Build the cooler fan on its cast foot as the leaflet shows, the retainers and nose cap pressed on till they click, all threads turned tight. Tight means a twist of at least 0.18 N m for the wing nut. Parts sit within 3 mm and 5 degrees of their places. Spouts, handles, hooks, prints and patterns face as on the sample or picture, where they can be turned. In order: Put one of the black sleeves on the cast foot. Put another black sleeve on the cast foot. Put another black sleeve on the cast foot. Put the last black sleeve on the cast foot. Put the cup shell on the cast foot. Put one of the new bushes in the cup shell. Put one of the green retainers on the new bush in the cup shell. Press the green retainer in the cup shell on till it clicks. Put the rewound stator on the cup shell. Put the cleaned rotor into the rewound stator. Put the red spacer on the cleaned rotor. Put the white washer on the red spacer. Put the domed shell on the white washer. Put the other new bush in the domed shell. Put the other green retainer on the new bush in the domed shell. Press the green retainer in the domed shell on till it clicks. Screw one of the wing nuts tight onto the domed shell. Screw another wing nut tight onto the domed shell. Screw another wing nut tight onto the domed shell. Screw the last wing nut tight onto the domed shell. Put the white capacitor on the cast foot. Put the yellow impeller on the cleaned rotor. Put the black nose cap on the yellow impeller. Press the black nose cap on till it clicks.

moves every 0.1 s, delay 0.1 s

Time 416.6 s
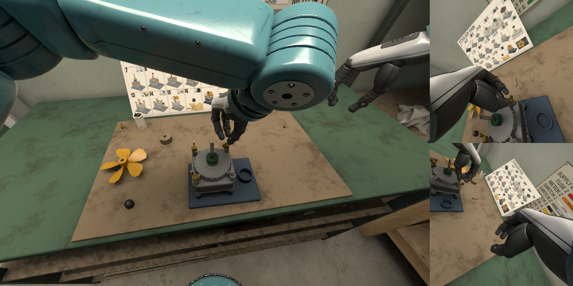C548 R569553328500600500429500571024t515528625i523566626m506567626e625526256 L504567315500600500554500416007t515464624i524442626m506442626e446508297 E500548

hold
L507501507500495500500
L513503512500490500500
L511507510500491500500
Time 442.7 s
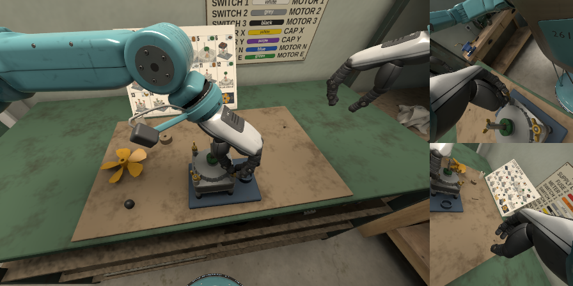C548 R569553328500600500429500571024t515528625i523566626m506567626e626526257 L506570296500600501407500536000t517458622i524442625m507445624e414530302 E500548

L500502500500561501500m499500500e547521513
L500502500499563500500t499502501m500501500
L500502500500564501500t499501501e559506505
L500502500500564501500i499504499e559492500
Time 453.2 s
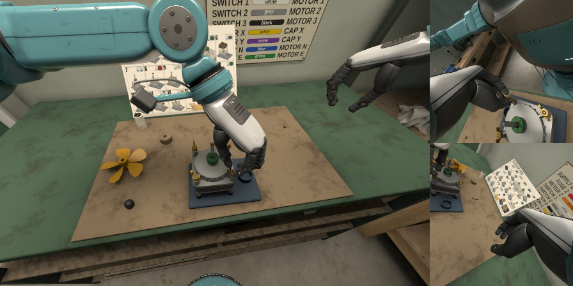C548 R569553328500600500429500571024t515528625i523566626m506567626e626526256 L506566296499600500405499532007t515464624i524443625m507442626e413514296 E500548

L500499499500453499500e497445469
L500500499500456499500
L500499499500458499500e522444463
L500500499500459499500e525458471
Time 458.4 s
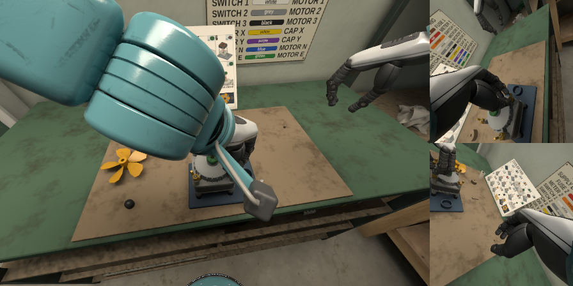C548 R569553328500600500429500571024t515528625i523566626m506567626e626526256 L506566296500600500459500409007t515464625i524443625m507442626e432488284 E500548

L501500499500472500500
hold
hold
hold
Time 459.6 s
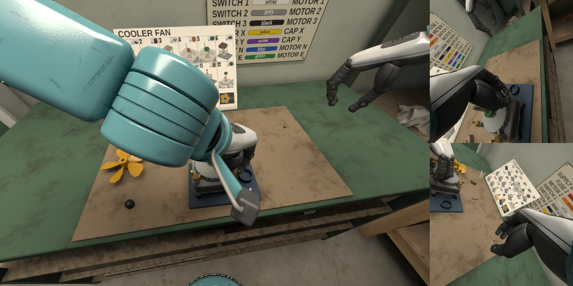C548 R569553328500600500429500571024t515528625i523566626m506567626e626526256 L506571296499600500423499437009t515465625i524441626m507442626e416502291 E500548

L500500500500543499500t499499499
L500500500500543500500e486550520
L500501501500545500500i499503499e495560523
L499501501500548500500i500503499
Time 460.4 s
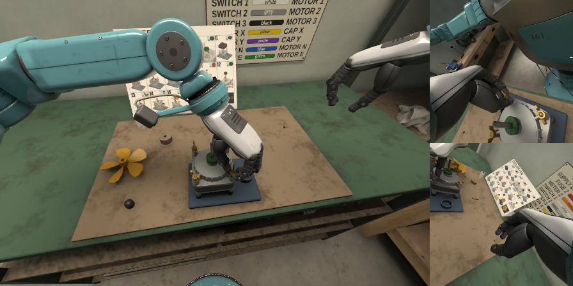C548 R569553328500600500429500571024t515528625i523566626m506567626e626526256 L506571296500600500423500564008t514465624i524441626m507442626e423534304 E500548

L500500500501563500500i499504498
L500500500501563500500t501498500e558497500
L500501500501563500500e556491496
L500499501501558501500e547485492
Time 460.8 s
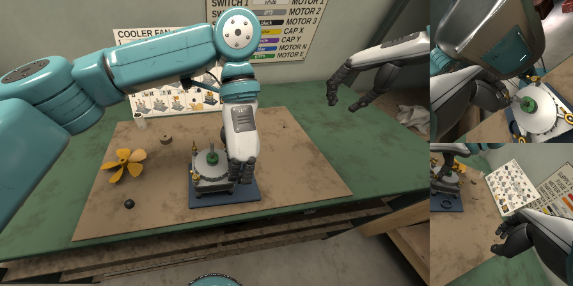C548 R569553328500600500429500571024t515528625i523566626m506567626e626526256 L506571296501600500503500600009t515465624i524442625m507442626e446534305 E500548

L500492501501518501500e514482495
L499485501501472501500t500497500i500504499e479485501
L497487501501445500500t500499500e453490504
L498494501500438500500t499501500i500500501e443493502
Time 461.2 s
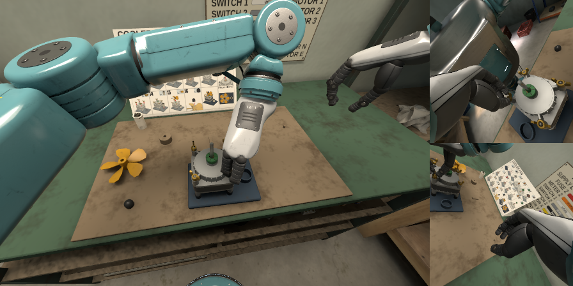C548 R569553328500600500429500571024t515528625i523566626m506567626e626526257 L506567296500600501510499600005t516463624i523445624m507442626e442529304 E500548

L500499500500436500500i500498501e439491497
L500500500500435499500i500497501
L499499500500435499500e444478485
L499499500499437499500
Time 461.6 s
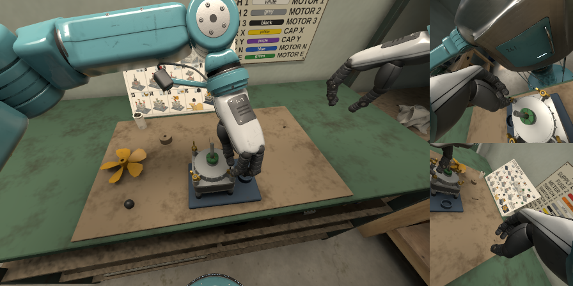C548 R569553328500600500429500571024t515528625i523566626m506567626e626526256 L506567296499600501428498570007t515464624i524443625m507442626e420523301 E500548

L500499499499443498500e467458475
L500499499500450498500
L500499499500454499500
L500500499500457499500
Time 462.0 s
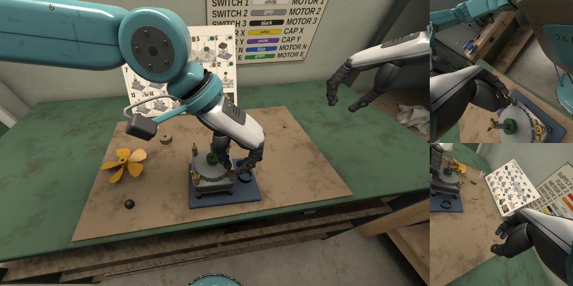C548 R569553328500600500429500571024t515528625i523566626m506567626e626526257 L506567296499600501400499499007t515464624i524442626m507442626e412504291 E500548

L500500499500459499500e520445464
L500500498500459499500e525457470
L500500499499456500500e524480488
L500500500499453499500e525497504
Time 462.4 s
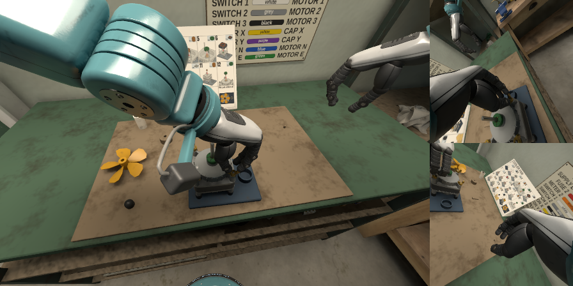C548 R569553328500600500429500571024t515528625i523566626m506567626e625526257 L505567296499600500418499443007t515464624i524442626m507442626e420487280 E500548

L501500501500449499500e532505513
L502499500501443500500e546506513
L502499500500450500500e543508511
L501500499500472500500
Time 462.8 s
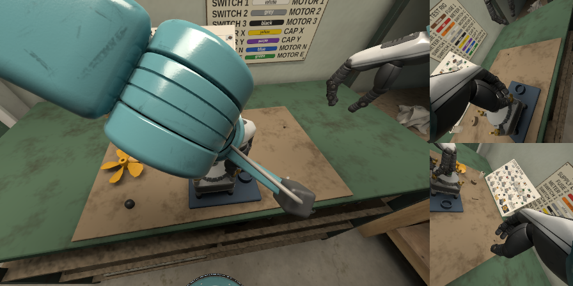C548 R569553328500600500429500571024t515528625i523566626m506567626e626526256 L506566296500600500478500402007t515464624i524442626m507442626e436490285 E500548

hold
hold
L500500500500500500500
hold
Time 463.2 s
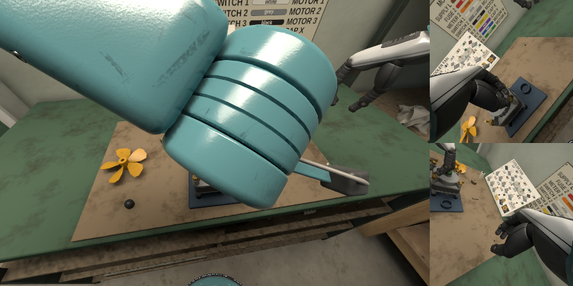C548 R569553328500600500429500571024t515528625i523566626m506567626e626526256 L506566296500600500493500400007t515464624i524442626m507442626e438490285 E500548

L500501500
L499508500500499500500
L500516500500501500500
L500514500500521500500
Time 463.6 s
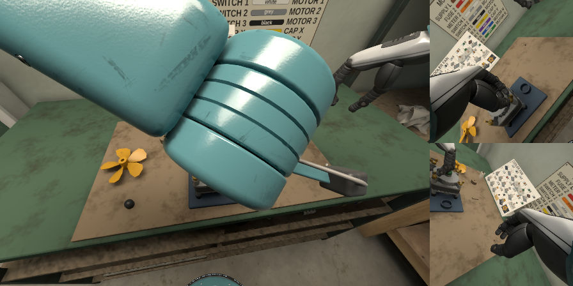C548 R569553328500600500429500571024t515528625i523566626m506567626e626526256 L506569296500600500494500400007t515464624i524442626m507442626e439491286 E500548

L500506500499545500500
L498501500499556500500e442525513
L498500500500557500500e449523506
L500500500500552500500i500502499e459520503
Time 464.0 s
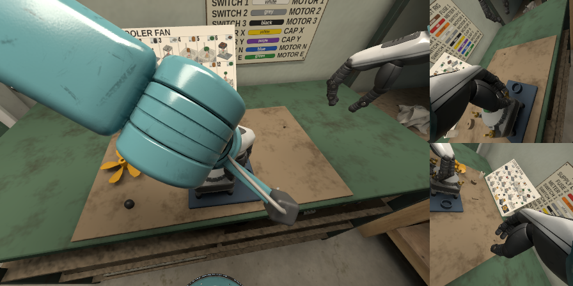C548 R569553328500600500429500571024t515528625i523566626m506567626e626526256 L506571296499600500438499422009t515465624i524440626m507442626e420499291 E500548

L500500500500547499500i500503499
L500500500500543499500t500499500
L500500500500543499500i500504499e486547518
L500500500500545500500e494558522
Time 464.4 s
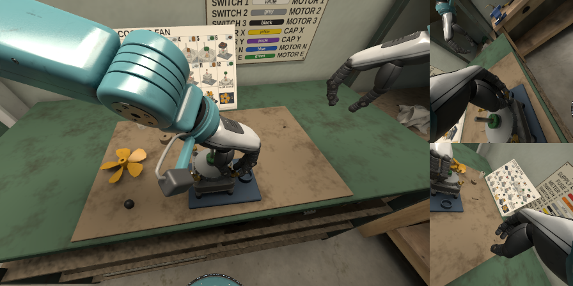C548 R569553328500600500429500571024t515528625i523566626m506567626e626526256 L506571296500600500403500477009t515465625i524440626m507442626e410512295 E500548

L499501501500547500500i499504499
L500500501501552500500
L500500500501557500500
L500500500500561500500
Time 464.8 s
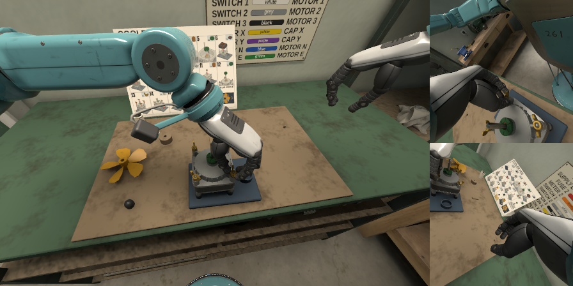C548 R569553328500600500429500571024t515528625i523566626m506567626e626526256 L506571296500600500411500545009t515465625i524441626m507442626e417532303 E500548

L500501500500563500500i499504499e552513510
L500500500501563500500t501498499
L500500500501563500500i499505499e558499501
L500500500501563500500e556492496
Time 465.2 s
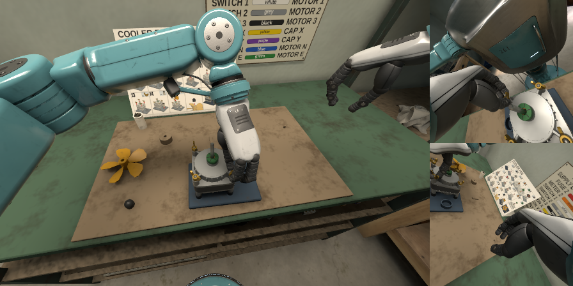C548 R569553328500600500429500571024t515528625i523566626m506567626e626526257 L506571296501600500478500598009t515465625i524441626m507442626e440536305 E500548

L500500501501560501500i500504498e549485492
L500493501501523501500t500497499e520483495
L500486501501476501500t500497499e481484500
L498487502501446500500t500498500e455488504
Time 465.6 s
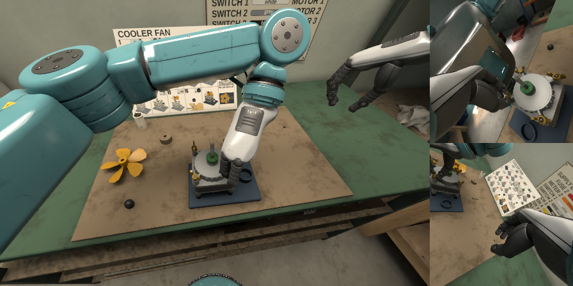C548 R568553328500600500429500571024t515528625i523566626m506567626e625526256 L506569296500600499530500595006t516464624i524443625m507442626e448529304 E500548

L498493501501438500500t500500501i500501500e443492502
L499498500500436500500t499501501i500498501e440492498
L499500500500436500500i500497501
L499500500500436500500e444480486
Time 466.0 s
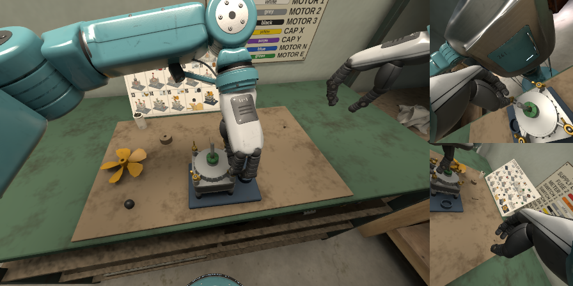C548 R569553328500600500429500571024t515528625i523566626m506567626e626526256 L506567296499600501448499585006t515464625i524444625m507442626e425526303 E500548

L499500500500436499500
L500499500500442498500e465458475
L500499499500449498500
L500499499500454499500
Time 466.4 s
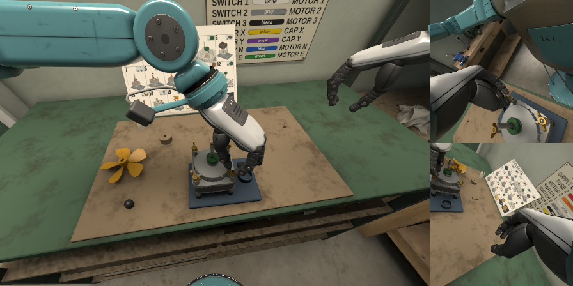C548 R569553328500600500429500571024t515528625i523566626m506567626e626526256 L506567296499600501401499517007t515464625i524442625m507442626e412510294 E500548

L500499499500457499500
L500499499500459499500e519445465
L500500498499459499500e525456470
L500500499499456500500e524478487
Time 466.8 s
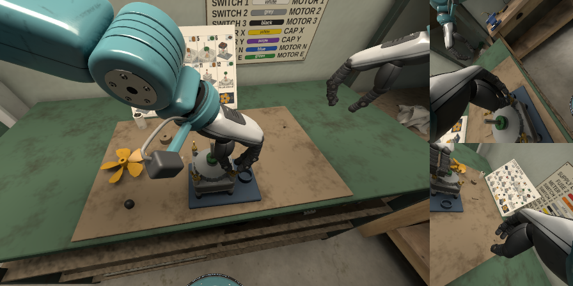C548 R569553328500600500429500571024t515528625i523566626m506567626e626526256 L506567296499600501409499458007t515464625i524442625m507442626e418489281 E500548

L500500500500453500500e525496503
L501500501500450499500e531505512
L501500500500444499500e544504510
L501499500501449499500e545502506
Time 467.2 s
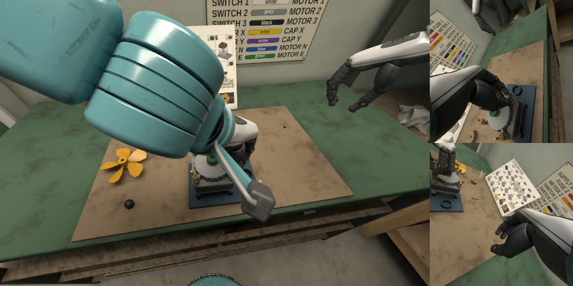C548 R569553328500600500429500571024t515528625i523566626m506567626e626526256 L506567296500600499456499410007t515464625i524442625m507442626e431489284 E500548

L501500499501470500500
L500500499500489500500
L499500500
hold
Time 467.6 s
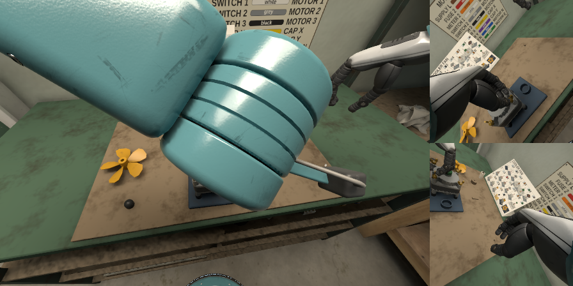C548 R569553328500600500429500571024t515528625i523566626m506567626e626526256 L506567296500600500493500400007t515464625i524442625m507442626e438489284 E500548

L501501500
L500507500
L500515500
L500514500500518500500
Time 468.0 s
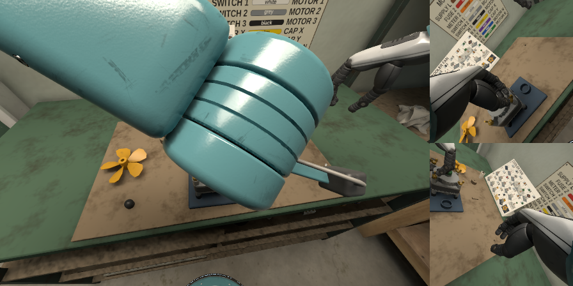C548 R569553328500600500429500571024t515528625i523566626m506567626e626526256 L506568296500600500493500400007t515464625i524442625m507442626e439490285 E500548

L500508500499543500500
L498502500500556500500e443523513
L498501500500557500500i500501500e447522507
L500500500500552500500e459519503
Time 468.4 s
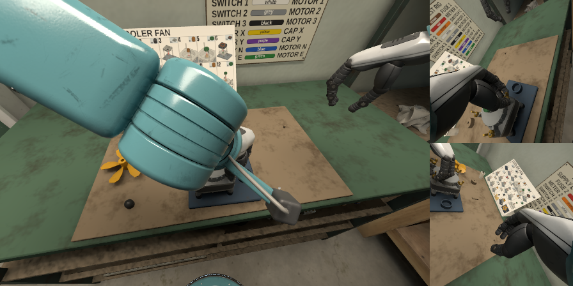C548 R569553328500600500429500571024t515528625i523566626m506567626e626526256 L506571296500600500439500421009t515464625i524440626m507442626e421498290 E500548

L500500500500546499500t500500499
L500500501500542499500i500503500
L500500501500542500500e485544518
L500500500500543500500e493564525
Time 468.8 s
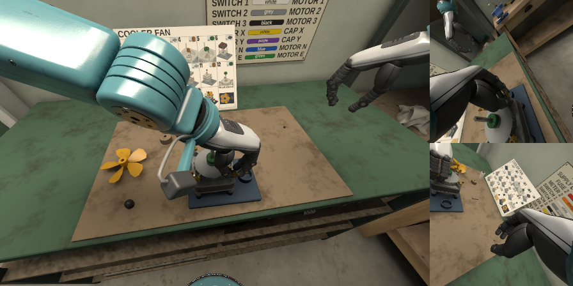C548 R569553328500600500429500571024t515528625i523566626m506567626e626526256 L506571296500600500403500474009t515465624i524441626m507442626e411510294 E500548

L499501500500545500500t500498500i499503499e502567524
L499501501501549500500
L500500500501555500500
L500501500501560500500
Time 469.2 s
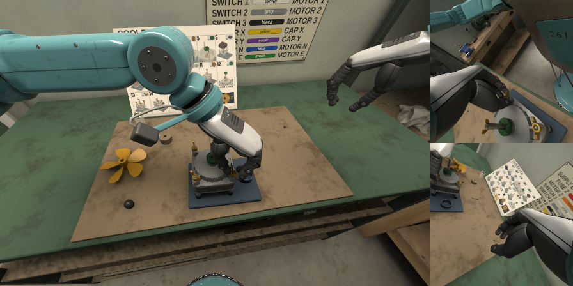C548 R569553328500600500429500571024t515528625i523566626m506567626e626526256 L506571296500600500408500539008t515465624i524441626m507442626e416532302 E500548

L500501501500562500500i500504498e552515511
L500501500500563500500
L500501500501563500500e558499502
L500500500501563500500e555482496
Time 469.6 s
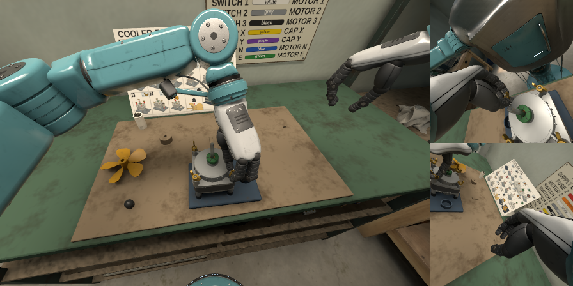C548 R569553328500600500429500571024t515528625i523566626m506567626e626526257 L506571296501600499472501596008t515465625i524442625m507442626e438537306 E500548

L500500500501563500500t500498499i499503499e551478492
L500495500501536501500t500497499
L500487501501489501500e494490500
L499485502501454500500i499503499e463490504
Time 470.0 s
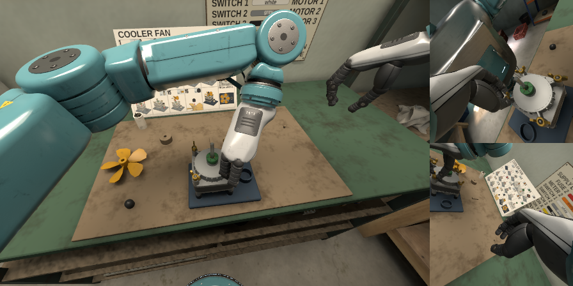C548 R568553328500600500429500571024t515528625i523566626m506567626e625526257 L506570296500600499534501594007t515464624i524443625m507442626e449530304 E500548

L498491501501440500500t499500500e446491503
L499498500500436500500t500501501i500499501e440492499
L500500500500436500500i501497501
L499500500500436499500e443483488
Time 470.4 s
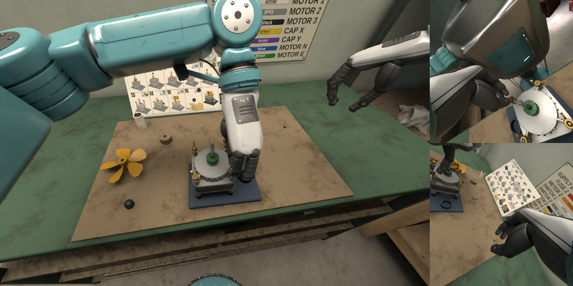C548 R569553328500600500429500571024t515528625i523566626m506567626e626526256 L506567296499600501453499588006t515464624i523444625m507442626e427527304 E500548

L499499500500436499500e450469481
L499499499500440499500
L500499499500447498500
L500499499500453498500e491451472
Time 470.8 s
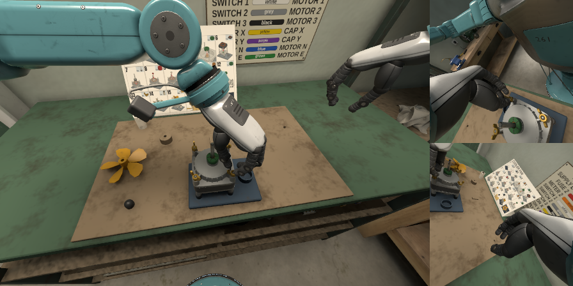C548 R569553328500600500429500571024t515528625i523566626m506567626e626526256 L506567296498600501402498522007t515464625i524442625m507442626e412512295 E500548

L500499499500457498500
L500499499499458499500
L500500499499459499500
L500501499499457500500e526470481
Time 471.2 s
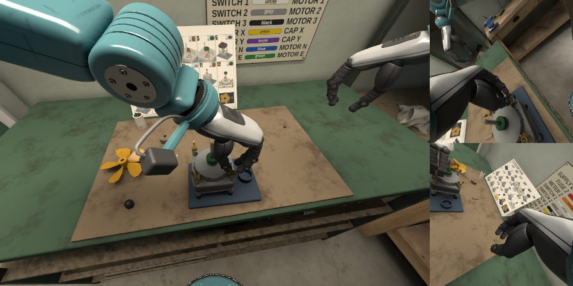C548 R569552328500600500429500571024t515528625i523566626m506567626e626526256 L506566296499600500408500461007t515464625i524442625m507442626e417490282 E500548

L501500500500454500500e525491499
L502499501500451499500e530502510
L501500501500446499500e540506513
L501499500500445500500
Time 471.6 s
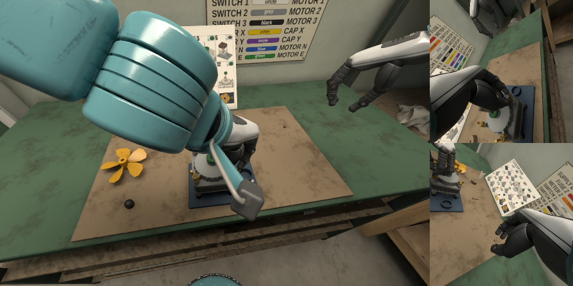C548 R569553328500600500429500571024t515528625i523566626m506567626e626526256 L506567296500600500451499413007t515464625i524442625m507442626e429489284 E500548

L501500499500463500500
L500500499501484500500
hold
hold
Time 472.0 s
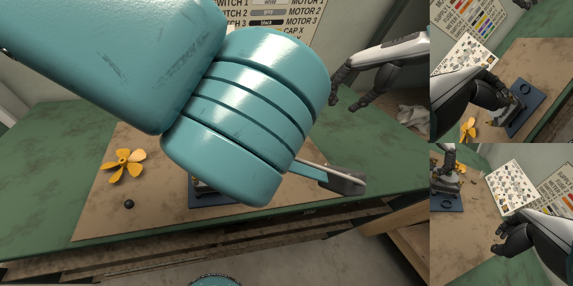C548 R569553328500600500429500571024t515528625i523566626m506567626e626526256 L506567296500600500493500400007t515464625i524442625m507442626e439487283 E500548

L501500500
L501504500
L500513500499499500500
L500516500499512500500
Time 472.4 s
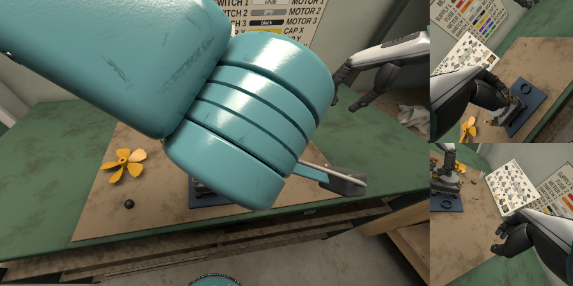C548 R569553328500600500429500571024t515528625i523566626m506567626e626526256 L506568296500600500493500400007t515464625i524442625m507442626e440488283 E500548

L500509500500536500500
L499502500500553500500
L498501500500556500500e445525512
L499501500500552500500t499500499i499502500e456518504
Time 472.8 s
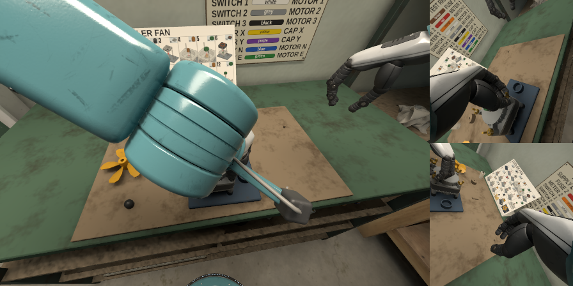C548 R569553328500600500429500571024t515528625i523566626m506567626e626526256 L506571296499600500444499417008t516464625i524440626m507442626e423496289 E500548

L500500500500547500500
L500500500500543499500i499503499
L500500501500541499500i500504499e480539516
L500500501500543500500e487556524
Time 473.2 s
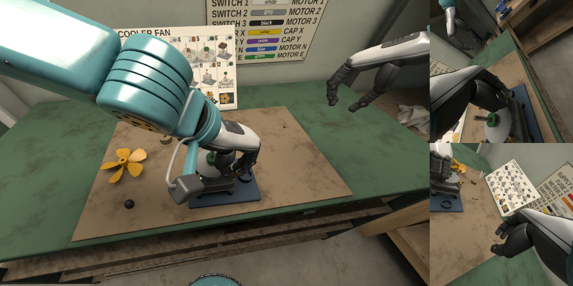C548 R569553328500600500429500571024t515528625i523566626m506567626e626526256 L506571296500600500405500469009t515465624i524441626m507442626e411507293 E500548

L500501500500544500500e497568526
L499501500500547500500
L499500500501553500500t500498500i499503499
L500501500501558500500
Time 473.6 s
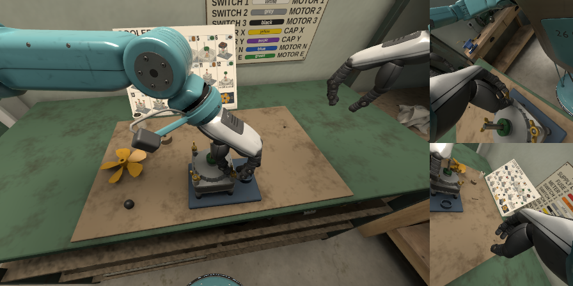C548 R569553328500600500429500571024t515528625i523566626m506567626e626526256 L506571296500600500405500532009t515465624i524441626m507442626e415530302 E500548

L500501501500561500500i499504499
L500501501500563500500e556511509
L500500500501563500500
L501500500501563500500e557489498
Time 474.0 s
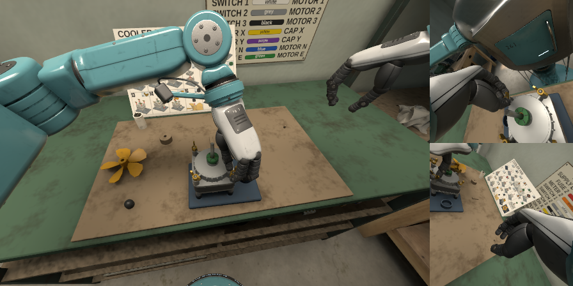C548 R569553328500600500429500571024t515528625i523566626m506567626e626526256 L506571296501600499463501593008t515465625i524442626m507442626e436536306 E500548

L500501500501563501500i499504498e555482494
L500499501501552501500e542482492
L500491501501509501500
L500485501502465500500t499497500e472488502
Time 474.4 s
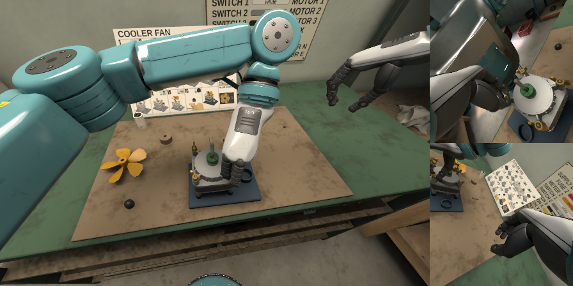C548 R569553328500600500429500571024t515528625i523566626m506567626e625526256 L506571296500600499538501593009t516465625i523442625m507442626e451531303 E500548

L498488502502442500500t500499500i500503499e450490504
L498495501500437500500i501499501e442492501
L499499500500436500500t500501500i501497501e439491496
L499500500500436500500
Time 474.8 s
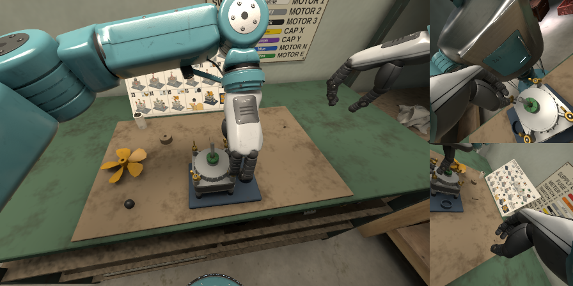C548 R569553328500600500429500571024t515528625i523566626m506567626e626526256 L506567296500600500462500592006t515464625i524444625m507442626e429527304 E500548

L499500500500436500500e447476484
L500500500500438499500
L500499499500444499500e471456475
L500499499500450498500
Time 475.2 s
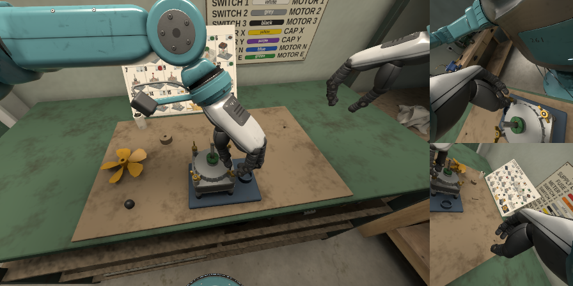C548 R569553328500600500429500571024t515528625i523566626m506567626e626526256 L506567296499600501405498530007t515464625i524442625m507442626e413514296 E500548

L500499500500455499500
L500499499500458499500e511444467
L500500499500459499500
L499500499500458499500e524462474
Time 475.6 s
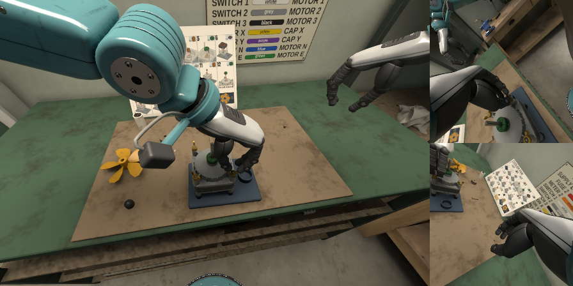C548 R569553328500600500429500571024t515528625i523566626m506567626e626526256 L506567296499600501406499467007t515464625i524442625m507442626e416492283 E500548

L500501499499455500500e523486494
L501500500500453499500e526500507
L501500501500448499500e535507514
L501499500500442499500e548501507
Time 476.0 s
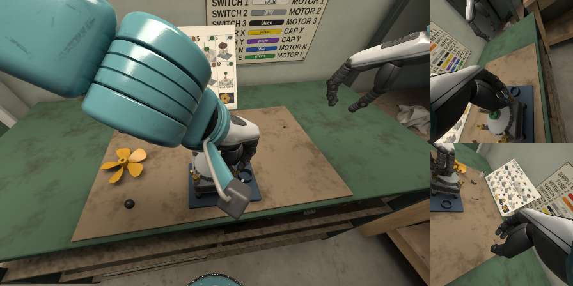C548 R569553328500600500429500571024t515528625i523566626m506567626e626526256 L506567296499600500444500417007t515464625i524442625m507442626e427489284 E500548

L501499499500454500500
L501499499500477500500
hold
L499501500500499500500
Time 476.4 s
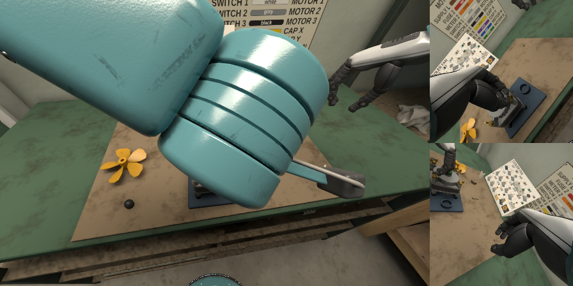C548 R569553328500600500429500571024t515528625i523566626m506567626e625526257 L506567296500600500492500400007t515464625i524442625m507442626e438488283 E500548

hold
hold
L509501503500487500500
L516502505500476500500e534510506
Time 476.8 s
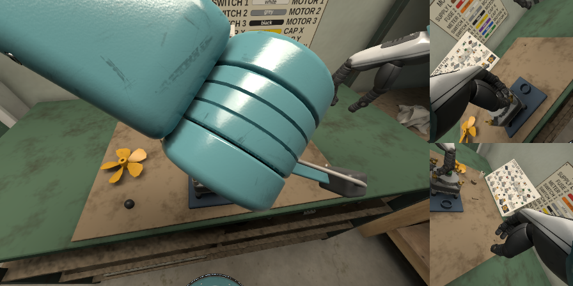C548 R569553328500600500429500571024t515528625i523566626m506567626e626526256 L506567296500600500494500400007t515464625i524442625m507442626e441488283 E500548

L515506503500481500500e528516511
L506510501e512516512
L500510500500499500500e504512509
L499507498500503500500e499512510
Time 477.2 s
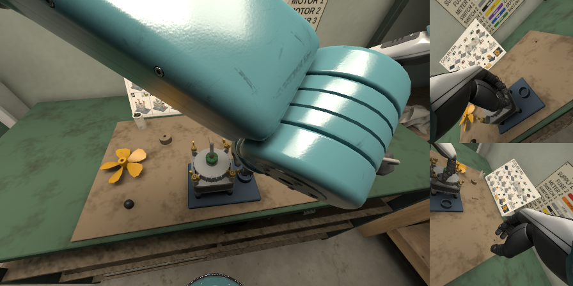C548 R569553328500600500429500571024t515528625i523566626m506567626e626526256 L511570297500600500516500401007t515464625i524442625m507442626e449494287 E500548

L500504494500515500500e486517516
L499501491500530500500e473516516
L497500490500541500500
L496500490500545500500m500502499
